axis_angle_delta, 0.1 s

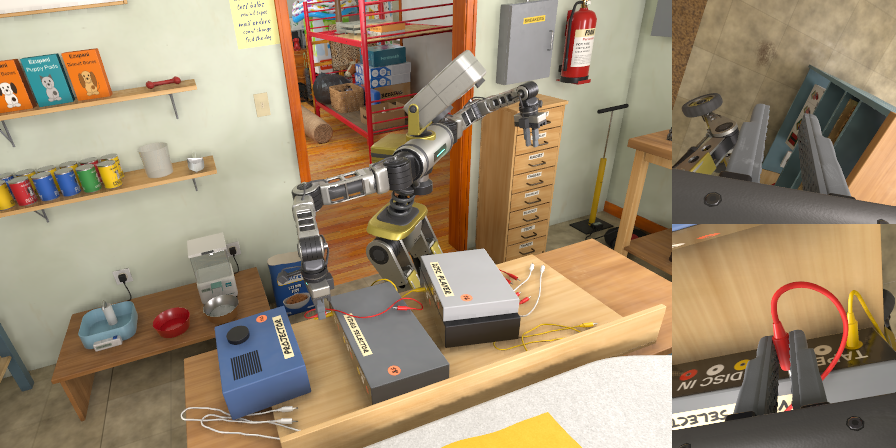R 18 -670 111, 0 0 -100, -75 66 0, 11. L 340 403 273, 16 5 -98, 88 -46 12, 24. Base. Camera 637 -1438 897, -51 73 -47, 85 52 -10

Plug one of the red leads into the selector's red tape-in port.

right position: -0.4 -0.3 -3.3; rotation: -0.44 -0.15 -0.89 0.8; gripper: 0.0
left position: 0.0 0.0 0.0
base: 0.0 0.0 0.0
